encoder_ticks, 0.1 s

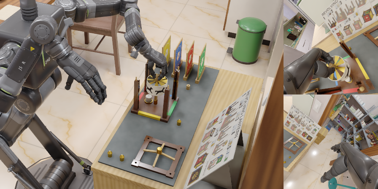R joints 107 60 -50 95 81 -113 30, 416 -360 1366, 0 0 -100, 100 0 0, 96, tips 15 -12 123, 21 106 124, 4 106 125, -13 107 122, -28 104 102. L joints 77 54 -81 121 44 -84 76, 466 219 1030, 3 3 -100, -99 -17 -3, 9, tips 14 -35 124, 23 -59 125, 6 -59 126, -10 -42 59, -21 -40 54. Torso joints 375. Base. Camera 867 -1164 2119, -25 73 -64, 94 35 3
3262,2730,1478,3134,2974,766,2392,96,15,-12,123,21,106,124,4,106,125,-13,107,122,-28,104,102,2923,2667,1126,3426,2552,1092,2915,9,14,-35,124,23,-59,125,6,-59,126,-10,-42,59,-21,-40,54,375,0,0,2048

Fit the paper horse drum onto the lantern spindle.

3262,2730,1478,3134,2974,766,2392,96,15,-12,123,21,106,124,4,106,125,-13,107,122,-28,104,102,2920,2668,1125,3426,2548,1094,2916,0,14,-42,123,23,-56,124,6,-56,125,-10,-42,58,-21,-40,53,375,0,0,2048
